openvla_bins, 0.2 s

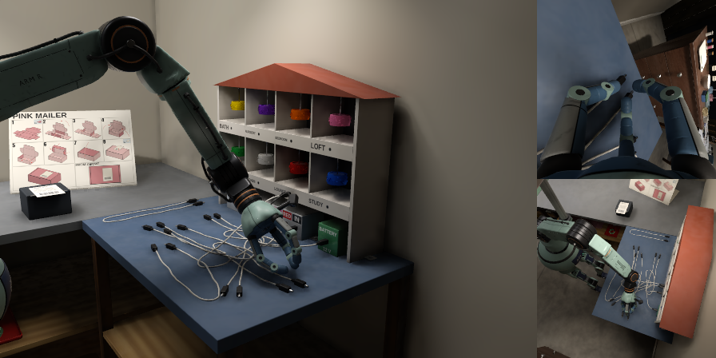R 46 175 986, 55 76 -35, -36 -16 -92, 21, tips 0 -19 146, 16 9 147, -16 9 146. Base. Camera 454, 1 -97 -24

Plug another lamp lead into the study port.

135 138 125 128 130 129 39 128 128 128 128 128 128 128 128 128 128 128 128
